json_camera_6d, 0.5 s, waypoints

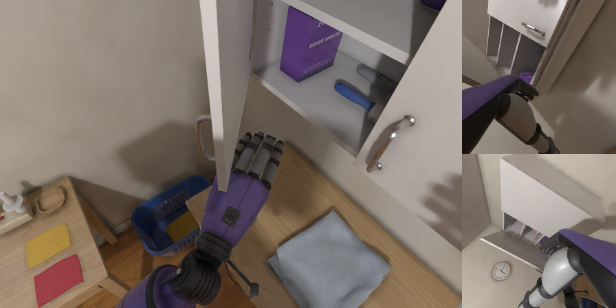R 149 227 68, -78 -55 30, 62 -58 53, 168, tips 26 -18 216, 37 182 218, 7 183 219, -22 184 213, -49 181 180. L 85 56 794, 28 -40 87, -36 80 48, 168, tips 26 19 216, 37 -182 218, 7 -183 219, -22 -184 213, -49 -181 180. Camera 1919, -1 -62 -79
{"right": {"position": [0.149, 0.227, 0.068], "rotation": [0.114, -0.596, -0.795, 0.621, -0.582, 0.525], "gripper": 0.168, "thumb": [0.026, -0.018, 0.216], "index": [0.037, 0.182, 0.218], "middle": [0.007, 0.183, 0.219], "ring": [-0.022, 0.184, 0.213], "little": [-0.049, 0.181, 0.180]}, "left": {"position": [0.085, 0.056, 0.794], "rotation": [0.890, 0.448, -0.085, -0.357, 0.800, 0.483], "gripper": 0.168, "thumb": [0.026, 0.019, 0.216], "index": [0.037, -0.182, 0.218], "middle": [0.007, -0.183, 0.219], "ring": [-0.022, -0.184, 0.213], "little": [-0.049, -0.181, 0.180]}}

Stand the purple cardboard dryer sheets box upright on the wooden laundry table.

{"right": {"position": [0.149, 0.227, 0.068], "rotation": [0.113, -0.596, -0.795, 0.620, -0.583, 0.525], "gripper": 0.168, "thumb": [0.026, -0.018, 0.216], "index": [0.037, 0.182, 0.218], "middle": [0.007, 0.183, 0.219], "ring": [-0.022, 0.184, 0.213], "little": [-0.049, 0.181, 0.180]}, "left": {"position": [0.116, 0.031, 0.736], "rotation": [0.842, 0.495, 0.214, -0.532, 0.702, 0.473], "gripper": 0.168, "thumb": [0.026, 0.018, 0.216], "index": [0.037, -0.182, 0.218], "middle": [0.007, -0.183, 0.219], "ring": [-0.022, -0.184, 0.213], "little": [-0.049, -0.181, 0.180]}}
